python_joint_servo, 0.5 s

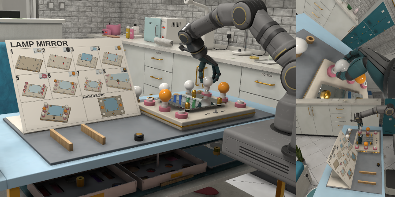R joints -8 44 -12 68 -28 79 113, 551 -97 950, 1 0 -100, -27 -96 0, 36, tips 14 14 105, 20 63 105, 4 63 105. Torso joints 537. Base. Camera -549 951 1234, 80 -55 -24, -56 -83 4
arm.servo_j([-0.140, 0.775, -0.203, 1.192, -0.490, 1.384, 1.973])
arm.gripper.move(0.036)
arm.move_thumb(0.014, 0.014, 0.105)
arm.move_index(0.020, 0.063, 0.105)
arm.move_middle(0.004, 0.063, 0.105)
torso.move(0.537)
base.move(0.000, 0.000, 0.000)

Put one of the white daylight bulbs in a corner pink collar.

arm.servo_j([-0.106, 0.607, -0.156, 1.450, -0.579, 1.076, 1.700])
arm.gripper.move(0.040)
arm.move_thumb(0.014, 0.012, 0.105)
arm.move_index(0.020, 0.065, 0.105)
arm.move_middle(0.004, 0.065, 0.105)
